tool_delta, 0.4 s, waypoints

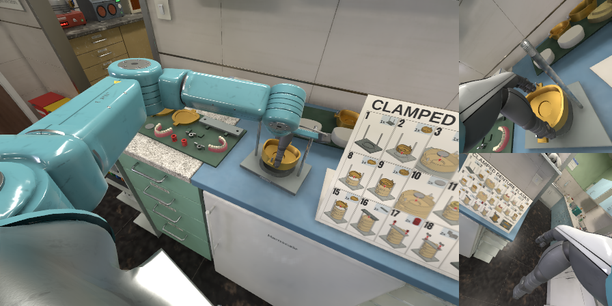R 476 97 -242, 0 100 0, 64 0 77, 96, tips 15 -12 123, 21 106 124, 4 106 125. L 140 388 413, 1 100 0, -25 0 -97, 86, tips 15 4 125, 23 -95 126, 7 -100 125. Base. Head 40 44. Camera 459, 0 70 72, 100 0 0

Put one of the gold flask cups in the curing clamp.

R500500500500500500500t500500500 L499506505499500500485t500472501i499515501m500515500 B500500500
